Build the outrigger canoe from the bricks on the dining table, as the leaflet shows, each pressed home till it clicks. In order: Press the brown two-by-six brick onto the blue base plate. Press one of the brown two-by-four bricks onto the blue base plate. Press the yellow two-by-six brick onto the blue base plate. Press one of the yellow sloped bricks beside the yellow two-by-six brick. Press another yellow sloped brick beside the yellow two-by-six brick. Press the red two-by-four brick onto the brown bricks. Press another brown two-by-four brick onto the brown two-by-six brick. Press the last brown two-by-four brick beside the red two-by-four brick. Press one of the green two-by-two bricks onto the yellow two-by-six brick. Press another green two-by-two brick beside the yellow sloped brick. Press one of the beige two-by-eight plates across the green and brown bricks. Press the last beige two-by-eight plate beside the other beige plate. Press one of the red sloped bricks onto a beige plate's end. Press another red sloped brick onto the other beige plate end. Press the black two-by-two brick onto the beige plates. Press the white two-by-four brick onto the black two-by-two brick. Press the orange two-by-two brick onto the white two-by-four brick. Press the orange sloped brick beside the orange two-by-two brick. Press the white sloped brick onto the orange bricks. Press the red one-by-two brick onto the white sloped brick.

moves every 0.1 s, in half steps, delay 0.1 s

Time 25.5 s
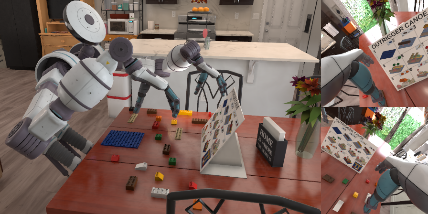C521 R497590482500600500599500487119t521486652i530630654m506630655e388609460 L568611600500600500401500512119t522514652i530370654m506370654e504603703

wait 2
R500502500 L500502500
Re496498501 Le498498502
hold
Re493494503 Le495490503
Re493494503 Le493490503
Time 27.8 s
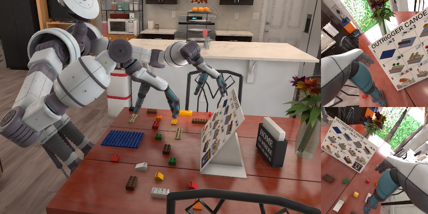C521 R497591482500600500599500488119t521486652i530630654m506630655e379601466 L568612600500600500401500512119t522514652i530370654m506370654e496587706

Re485484514 Le486472501
Re485482514 Le484470501
R498502500e485482515 L498500500e484468501
Re485480515 Le482466501
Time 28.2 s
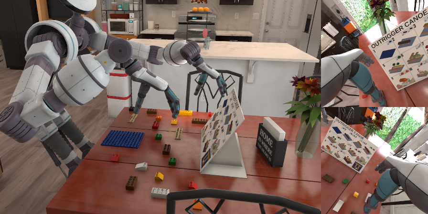C521 R497591482500600500599500488119t521486652i530630654m506630655e376597469 L569612600500600500401500512119t522514652i530370654m506370654e493581706

Re485478515 Le482466499
Re487478516 Le480464496
R500500502e487476516 Le478464496
Re487476518 L500500500e479460494
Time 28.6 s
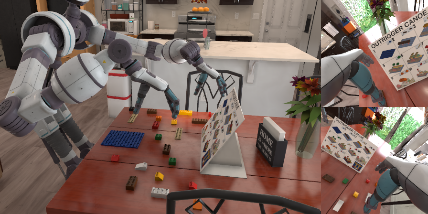C521 R497591482500600500599500488119t521486652i530630654m506630655e373593472 L568612600500600500401500512119t522514652i530370654m506370654e490574706

Re487476518 Le477458494
Re487476518 L500498500e477458494
R500498500e489480516 Le477466492
Re492482513 Le481474492
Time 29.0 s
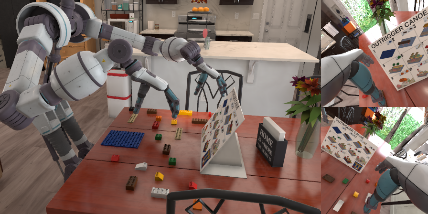C521 R497591482500600500599500488119t521486652i530630654m506630655e370588475 L569612600500600500401500512119t522514652i530370654m506370654e485565704

R500498500e494486509 L500500500e485478493
Re495488507 L500496500e487480495
Le489482496
R500496500 L500494500
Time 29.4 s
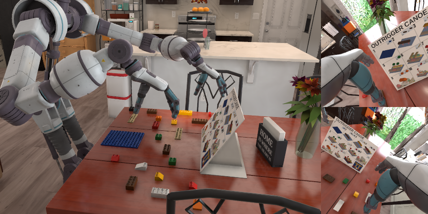C521 R497591482500600500599500488119t521486652i530630654m506630655e369585478 L568612600500600500401500512119t522514652i530370654m506370654e482561703

R500494500e499494504 L500496502e494490497
R500496500
hold
L500500500
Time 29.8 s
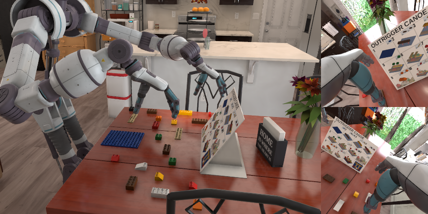C521 R497590482500600500599500488119t521486652i530630654m506630655e368584479 L568611600500600500401500512119t522514652i530370654m506370654e480558702

hold
hold
R500498500
hold
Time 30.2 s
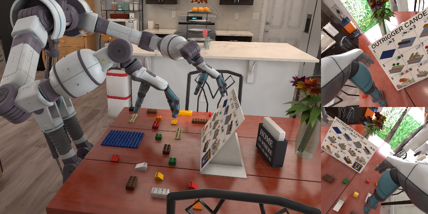C521 R497590482500600499599500488119t521486652i530630654m506630655e368584479 L569611600500600500401500512119t522514652i530370654m506370654e480558702

R502498502 L500498502
R501496504 L501496504 B500499500
R501498506 L501498506 B500498500
R501498506 L501498506 B500497499
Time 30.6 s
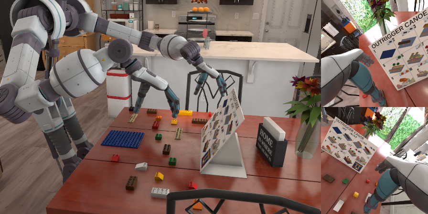C521 R497590482500600499599500488119t521486652i530630654m506630655e368584479 L568612601500600500401500512119t522514652i530370654m506370654e480559702

R503500507 L500498508 B500496499
R502498509 L500496510 B501496499
R504498513 L500498512 B501495499
R505498517 L501498516 B501494498
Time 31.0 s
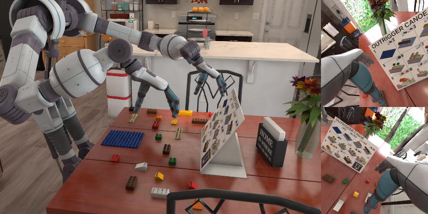C521 R497590482500600499599500487119t521486652i530630654m506630655e368585477 L568611601500600500401500512119t522514652i530370654m506370654e480559702

R505500517 L502500521500498500500 B500493498
R503498517 L502498521 B500493498
R503498519500498500500 L500498520 B500492498
R504498523 L501498525 B501491498
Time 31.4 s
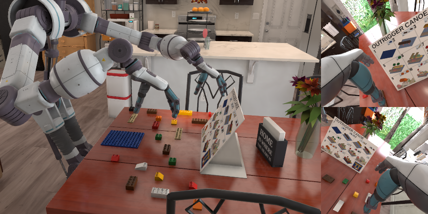C521 R497590482500600499599500487119t521486652i530630654m506630655e369585475 L568611601500600500401500512119t522514652i530370654m506370654e480559702

R505500525 L501500527 B501491498
R507500526 L503502529 B501490498
R507500528500498500500 L503500529500498500500 B501489497
R507498530 L502498531e495492526 B501488497
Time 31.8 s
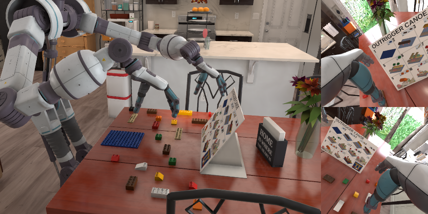C521 R497590482500600499599500487119t521486652i530630654m506630655e369586472 L568611601500600500401500512119t522514652i530370654m506370654e479559702

R507498530 L500498533 B501488497
R506500532 L501498537 B501487497
R506500534500498500500 L501500537500498502500 B501487497
R508500536 L505500540 B501486497
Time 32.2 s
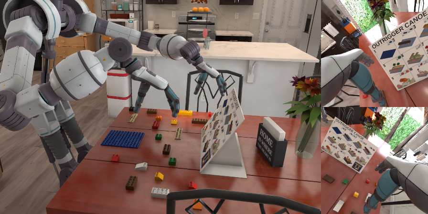C521 R497590482500600499599500487119t521486652i530630654m506630655e371587468 L568611601500600500401500512119t522514652i530370654m506370654e478558701

R509498536 L503498539500498500500 B501486497
R509500538502498500500 L502500541 B501485496
R507498538 L502500543 B502485496
R509500540500498500500 L502498543500498500500 B502484496
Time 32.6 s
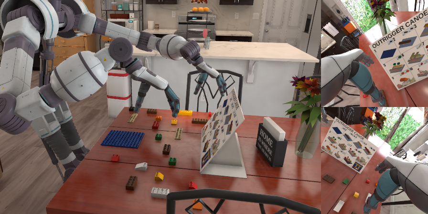C521 R497590483500600499599500487119t521486652i530630654m506630655e372589464 L568611601500600500401500512119t522514652i530370654m506370654e477559701

R511500541 L504500545e489492535 B501484496
R510500543500498500500 L504500545e489490535 B501483496
R508498544 L501500547500498500500e487492536 B501483496
R508498544500498500500 L501498547 B502482496
